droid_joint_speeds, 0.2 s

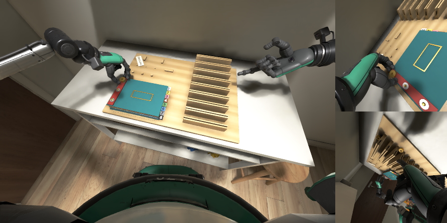R joints 25 65 -10 90 -48 79 -76, 498 -278 198, 19 95 26, 3 26 -97, 56, tips 17 21 106, 27 143 97, 6 40 64, -10 38 59, -21 38 54. L joints 67 68 -66 113 75 -53 6, 504 207 69, -1 0 -100, -80 61 1, 28, tips 15 -25 125, 24 -69 126, 6 -68 126, -10 -41 63, -22 -40 58. Torso joints 233. Base. Head 1 52. Camera 131 2 446, 49 1 -87, 2 -100 0

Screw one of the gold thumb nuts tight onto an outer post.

[0.01, 0.00, 0.00, -0.01, 0.00, 0.00, 0.00, 0.42, 0.000, 0.000, 0.000, 0.000, 0.000, 0.000, 0.000, 0.000, 0.000, 0.000, 0.000, 0.000, 0.000, 0.000, 0.000, -0.08, -0.17, 0.00, 0.44, -1.56, -0.77, 2.66, 0.71, 0.000, 0.000, 0.000, 0.000, 0.000, 0.000, 0.000, 0.000, 0.000, 0.000, 0.002, 0.008, 0.000, 0.000, 0.000, 0.000, 0.000, 0.000, 0.00, 0.00, 0.00]
